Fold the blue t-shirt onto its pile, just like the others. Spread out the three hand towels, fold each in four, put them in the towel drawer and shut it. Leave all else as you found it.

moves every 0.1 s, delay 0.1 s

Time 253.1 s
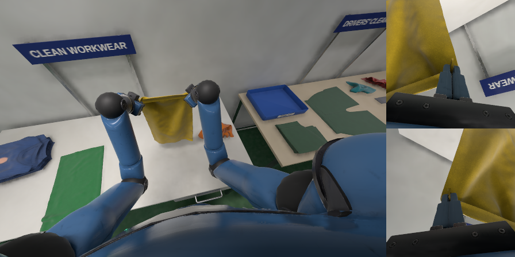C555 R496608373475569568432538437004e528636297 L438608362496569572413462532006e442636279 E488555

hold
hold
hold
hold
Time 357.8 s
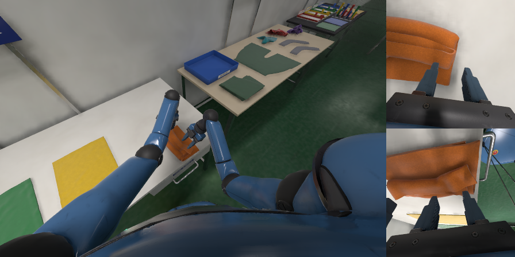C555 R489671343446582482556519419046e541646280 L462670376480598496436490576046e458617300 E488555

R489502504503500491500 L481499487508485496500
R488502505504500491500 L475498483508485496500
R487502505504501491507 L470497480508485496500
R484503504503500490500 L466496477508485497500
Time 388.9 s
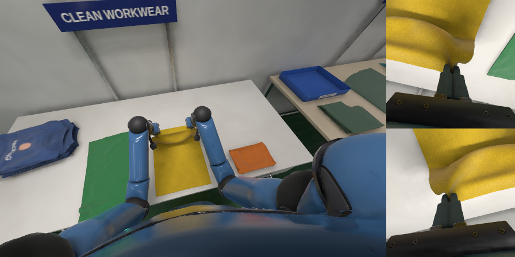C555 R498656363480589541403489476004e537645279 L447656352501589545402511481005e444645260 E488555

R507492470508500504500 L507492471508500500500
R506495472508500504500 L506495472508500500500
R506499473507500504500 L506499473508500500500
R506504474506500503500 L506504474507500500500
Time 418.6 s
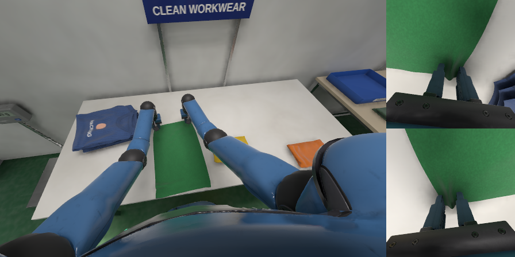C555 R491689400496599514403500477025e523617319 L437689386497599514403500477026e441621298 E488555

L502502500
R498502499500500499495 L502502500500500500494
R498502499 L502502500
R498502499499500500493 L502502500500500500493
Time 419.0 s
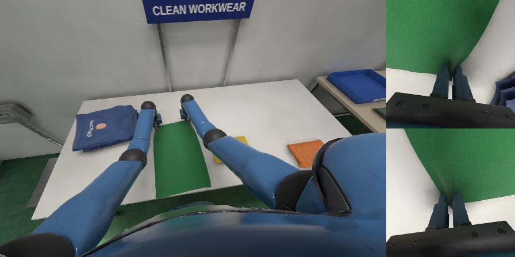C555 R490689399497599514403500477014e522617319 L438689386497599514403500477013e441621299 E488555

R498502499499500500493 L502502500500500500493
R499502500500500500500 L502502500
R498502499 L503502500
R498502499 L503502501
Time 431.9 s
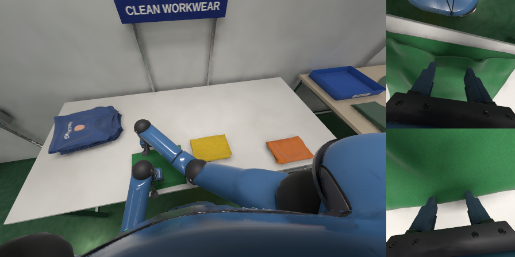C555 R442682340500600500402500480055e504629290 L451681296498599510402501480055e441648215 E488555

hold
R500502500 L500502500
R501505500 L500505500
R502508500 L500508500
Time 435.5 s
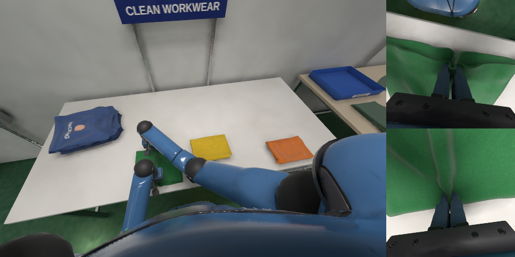C555 R442687342500600500402499480009e504628292 L451687299500600508402501480011e442649218 E488555

R504481505499503504500 L499481504505503503500
R504481505500504504500 L499481505505503504500
R506482507500506504500 L498482506505504505500
R508483511499507505500 L496483509505507506500
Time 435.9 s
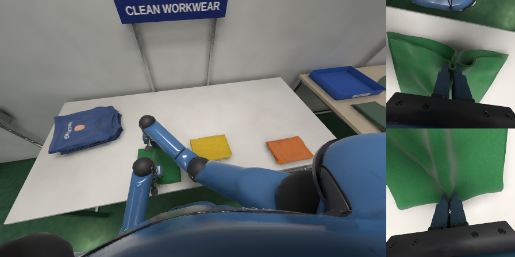C555 R444680345494600499401494485008e506629292 L451679301496599514401498484011e441649219 E488555

R511482514499510506500 L495483512505510507500
R514482516500514506500 L494482515505511509500
R516483516500516506500 L493482517505513510500
R517484516501516506500 L492484518503514510500
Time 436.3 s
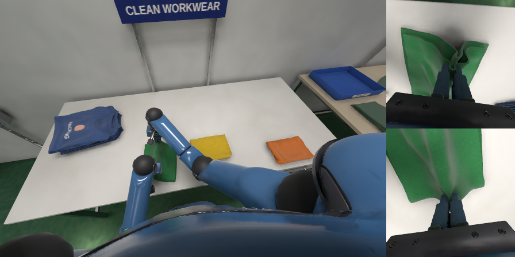C555 R449672350486599500401486500008e511631294 L449672306488597523401488497011e442649222 E488555

R516485515501516506500 L492485519502514511500
R516487514501516505500 L491487519501514511500
R516488514501517505500 L491488520500514510500
R515489514502517506500 L491488521500514510500
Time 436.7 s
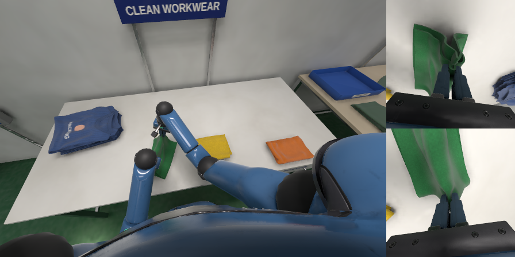C555 R455666356478598505405478521008e516633295 L445666313480593529405474516011e443650229 E488555

R515490513502517505500 L492489522499515510500
R515490511502517505500 L491491522498515509500
R514492510503517505500 L491492523498515508500
R513494510503517504500 L491493524499516508500
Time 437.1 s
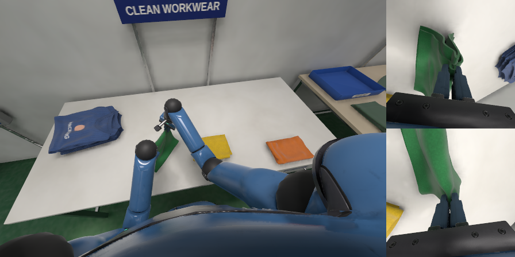C555 R463660363472595515417469546008e521636294 L441660324473590534417460539011e445650238 E488555

R512493509503518504500 L492493524499516507500
R511494508504518504500 L492494524499516506500
R511494508504517503500 L492494525500516506500
R510495507504517503500 L493494526500517505500
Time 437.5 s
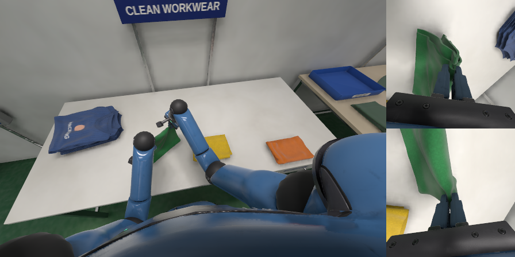C555 R468658366472593526432462562008e524638291 L438658334472588538431454557011e445649245 E488555

R509495506504518503500 L494495527500517504500
R509495505504517502500 L494495527500517504500
R508496505504517502500 L495495527500517504500
R507495504504517502500 L495495527500516503500
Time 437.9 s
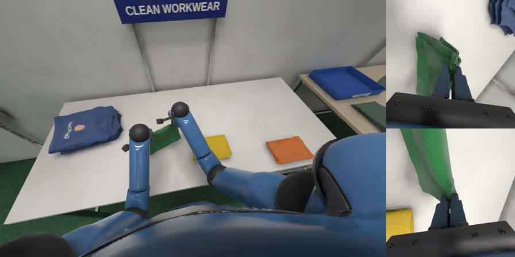C555 R473655369477589539454455576008e526640288 L434656347477587545455450574011e445647253 E488555

R506495503504517502500 L496495527501516502500
R505496503504516502500 L497496526501516501500
R504497503504514501500 L498496522502513501500
R503497502503511500500 L499497517503510501500
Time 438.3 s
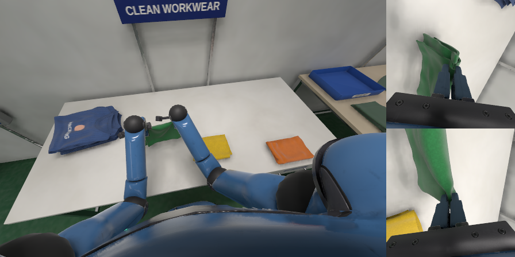C555 R475654371486586549476449583008e525641286 L433654359486586550476449582010e443645262 E488555

R502498501502506500500 L499498509502506500500
hold
L500499500
hold
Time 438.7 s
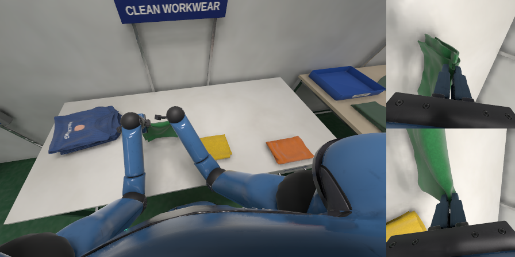C555 R476653372491584553484446583008e525641285 L432653364491584553485446583010e442644264 E488555

hold
hold
R500500500500502501500 L500500502501502500500
R501500499501504501500 L500500503501503501500
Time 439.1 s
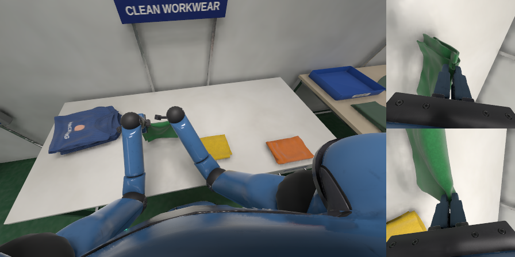C555 R476653372491584553484446583008e525641285 L432653364491584553485446583010e442644264 E488555

R501502498 L500502501
R501504496 L501504498
R501507494 L501507495
R501508493 L501508493
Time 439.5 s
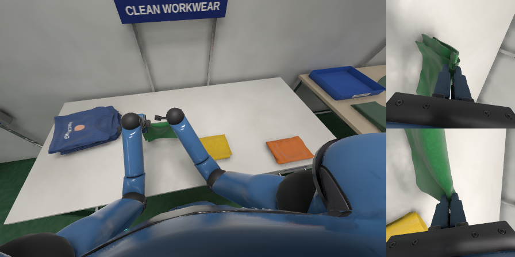C555 R477654371492584554487446583008e525641284 L433654365492584554487446583010e442644263 E488555

R501509493 L501509491
R502510492 L501510491
R502510490 L502510490
R502510488 L502510489
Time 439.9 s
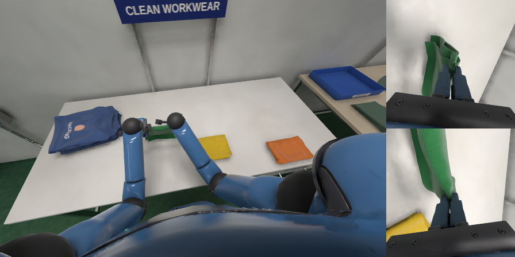C555 R477658368492584554487445583008e527643280 L433658361492584554487446583010e442646259 E488555

R502510487 L502511487501500500500
R502511486501500500500 L503510485
R503512484 L503511484501500500500
R504512483501501500500 L503512483501500500500
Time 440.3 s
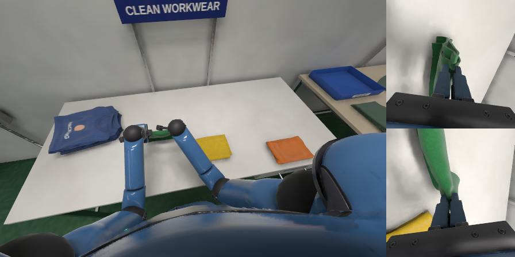C555 R478663362492584554487445583008e531645275 L434663355492583554487445583010e443648251 E488555

R503512482502501501500 L503513481502500500500
R503514480503500501500 L503514480502500500500
R504515478503500501500 L503515478503500501500
R504516477503500501500 L504516477503500501500
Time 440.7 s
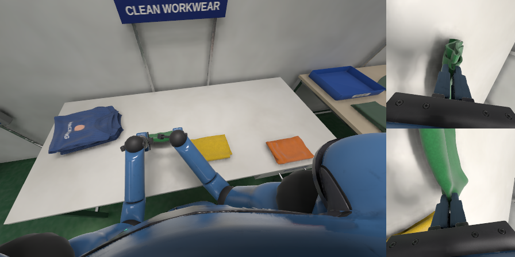C555 R479669354492582557488443581008e536648267 L435669347492582556487443581010e443649240 E488555

R504515477503500500500 L504515477503500500500
R503514478503500500500 L503515478504500500500
R503514479504500501500 L503514479504500501500
R504513480503500501500 L503512480503500501500
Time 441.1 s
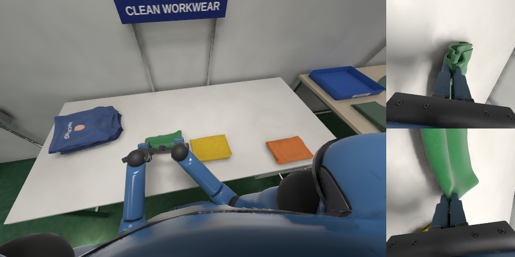C555 R481676344491579560487439578008e544650258 L437676338491579561488439578010e444650225 E488555

R504511480503501501500 L503511480503500500500
R503511481503501501500 L503511480503500500500
R503510482503500500500 L503510481503500501500
R503508482503500500500 L503508483503500501500
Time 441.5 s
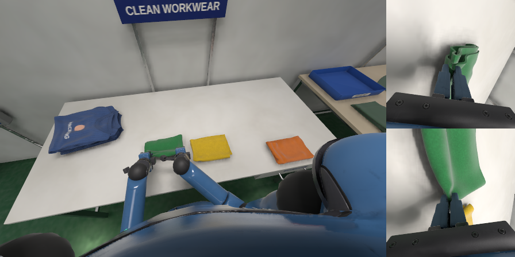C555 R482681336491576564489436576008e552650252 L438681330491576564488436576010e444648212 E488555

R503507482503500501500 L503507483503500500500
R503506483503500501500 L503506482502500500500
R502505486 L502505485502500500500
R502503489502500500500 L501503489502500500500
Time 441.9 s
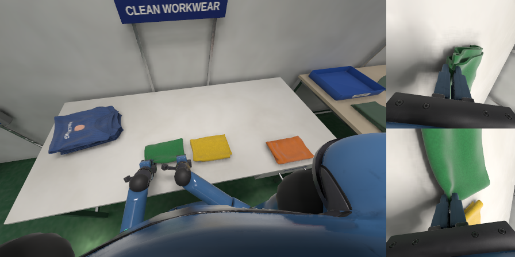C555 R483684328490574567489432573008e558649249 L439684322490574567489432573010e443645201 E488555

L501501494
R500500499
hold
hold
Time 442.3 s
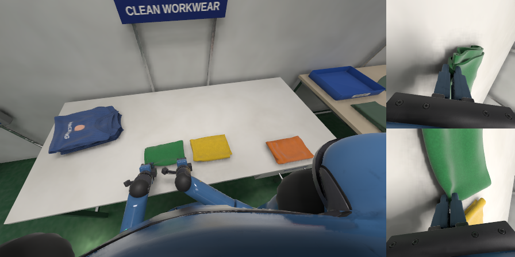C555 R484685325490572569489431571008e561649248 L440685318490572569489431571010e442643198 E488555

R500501499 L500501500
R500501499500500500509 L500501499500500500514
R501500498 L500500498500500500507
R501499497500500500515 L500499497500500500513
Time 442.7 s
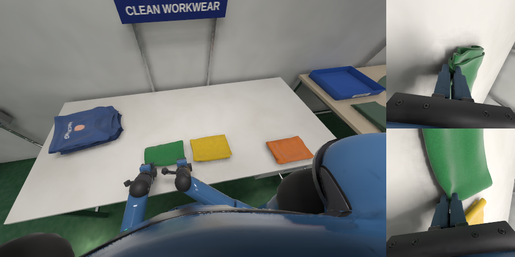C555 R484686324490572569489431571008e561649248 L440686318490572569489431571010e442643198 E488555

R501498495 L501499495
R501498492500500500509 L502498492500500500508
R501498490 L502498490
R501497491500499500504 L501497490499499500504
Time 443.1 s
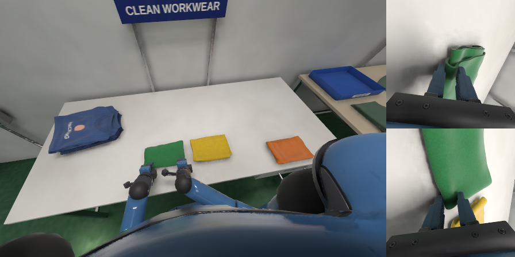C555 R484685322490572568489431571028e562649248 L440685315490572569489431571028e442642195 E488555

R501493492496496499500 L500493492496496499500
R500488493492493498504 L500488494493493498504
R500486494490491497500 L500486494492491498500
R499486494489491497504 L499486493491491498504
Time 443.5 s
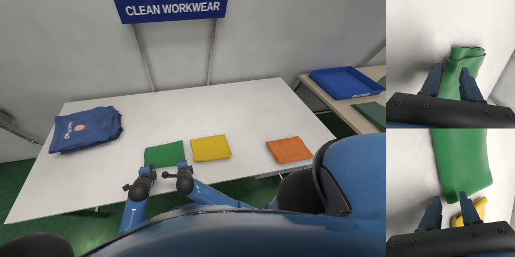C555 R484682318487576563483435575036e563648247 L440682312488576564484435574036e440642195 E488555

R499486493489491497500 L500486494491491498500
R500487493491492498500 L500487494491491498500
R501492496494495499500 L500491496
R500497499
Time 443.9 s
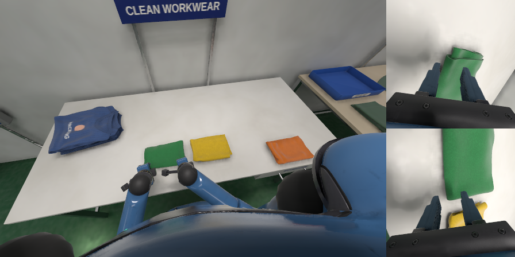C555 R484676316483585550472447580040e560649247 L440677309483583553473444579040e439644202 E488555

L500500500
hold
hold
hold
B499499500
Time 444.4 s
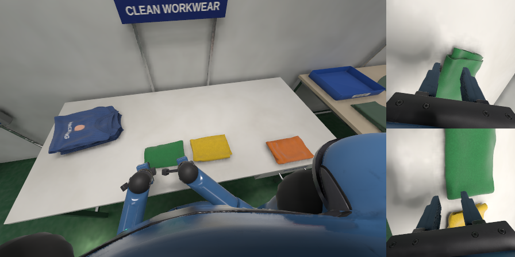C555 R484675315482587546469450581040e559649248 L440675308482585550470447579040e439645203 E488555

B497497500
B494493500
L501499499500499500500 B491489500
B488486499
